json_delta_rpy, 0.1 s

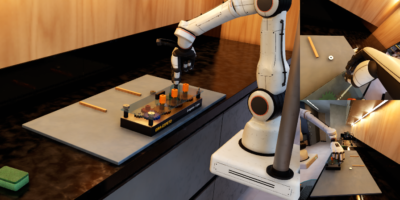R 555 -196 113, 0 0 -100, 51 -86 0, 16, tips 22 48 176, 33 86 177, 9 86 177, -14 58 81, -31 59 73. Base. Camera -362 1471 736, 50 -79 -36, -83 -55 5

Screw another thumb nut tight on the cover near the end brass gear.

{"arm": {"position": {"x": 0.7, "y": -1.0, "z": 0.0}, "rotation": {"roll": 0.1, "pitch": -0.2, "yaw": -10.3}, "grip": 0.01, "ring": {"ring_x": 0.4, "ring_y": 1.7, "ring_z": -1.2}, "little": {"little_x": -0.4, "little_y": 0.9, "little_z": -0.6}}}
